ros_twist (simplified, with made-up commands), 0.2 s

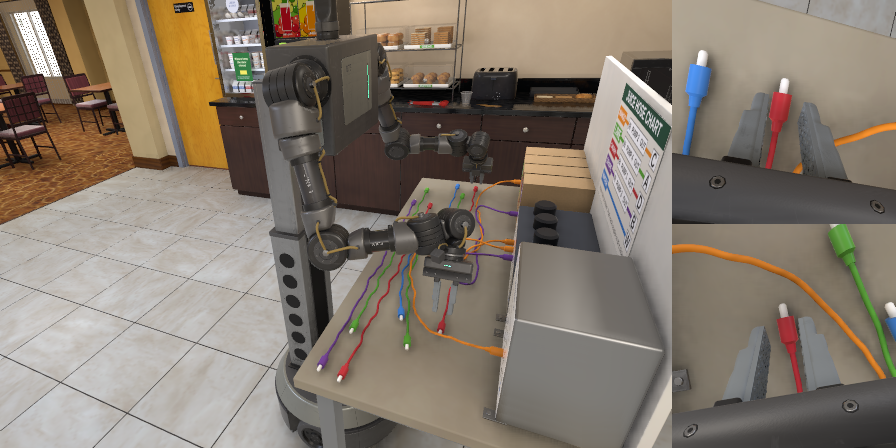R 453 -301 66, 1 -45 -89, -100 -3 0, 25. L 427 569 51, -1 45 -89, 100 1 0, 25. Base. Camera 561 -1073 715, -39 79 -47, 91 41 -7

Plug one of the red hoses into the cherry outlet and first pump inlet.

right_twist: {linear: {x: 0.000, y: 0.001, z: -0.080}, angular: {x: 0.00, y: 0.00, z: 0.00}}
right_gripper: {position: 0.025}
left_twist: {linear: {x: 0.000, y: -0.004, z: -0.042}, angular: {x: 0.00, y: 0.00, z: 0.05}}
left_gripper: {position: 0.025}
cmd_vel: {linear: {x: 0.000, y: 0.000}, angular: {z: 0.00}}
